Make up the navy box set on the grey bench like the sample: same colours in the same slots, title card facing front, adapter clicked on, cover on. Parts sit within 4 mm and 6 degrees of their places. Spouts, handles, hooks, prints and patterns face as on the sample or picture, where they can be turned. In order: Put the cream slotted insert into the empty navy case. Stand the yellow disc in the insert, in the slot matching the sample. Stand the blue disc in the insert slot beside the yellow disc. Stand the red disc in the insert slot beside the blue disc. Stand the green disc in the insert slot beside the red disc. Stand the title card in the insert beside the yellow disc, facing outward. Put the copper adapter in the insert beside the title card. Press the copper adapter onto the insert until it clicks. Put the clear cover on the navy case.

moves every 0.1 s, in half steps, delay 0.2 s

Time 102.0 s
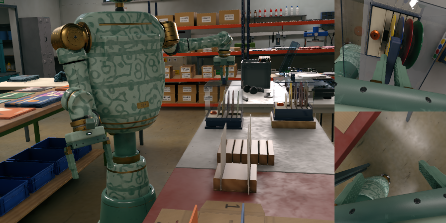C512 R442603516519596478426499433110e424581593 L578570767500600502597500476016e505522759

L500506498e498506499
L500506498e502502500
L500506498498500500500
L500506500
L498508500
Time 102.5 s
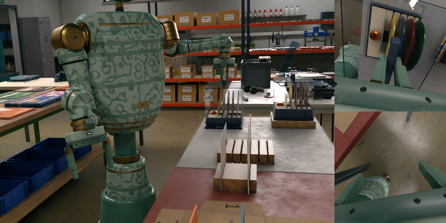C512 R442603516519596478426499433110e424581593 L578573766500600501597500476016e505524759

L498506499
L500506498
L500506498
L500506500
L498506500
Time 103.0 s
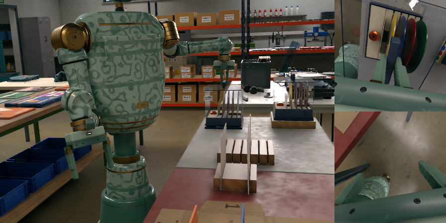C512 R442604516519596478426499433110e424581593 L578576766500600501597500476016e505525758

L498506499
L498506499
L500508500
L500496500
hold
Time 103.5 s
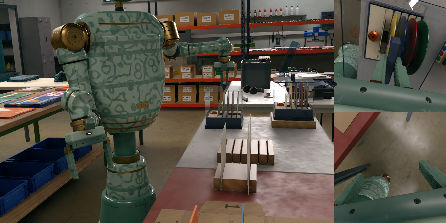C512 R442604515519596478426499433110e424581593 L578578766500600501597500476016e506526758

hold
hold
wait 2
L498500500500500500524
hold
hold
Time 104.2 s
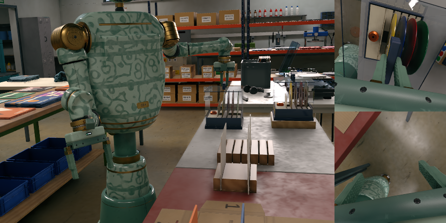C512 R442604516519596478426499433110e424581593 L578578767500600501597500476021e505526758

hold
hold
L500484500
L500464500
L500444500
L500426500e500458508
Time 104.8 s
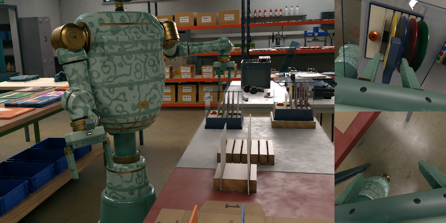C512 R442604516519596478426499433110e424581593 L578575767500600501597500476040e505523759

L498430500
L500450500
L500472500
L500488500
hold
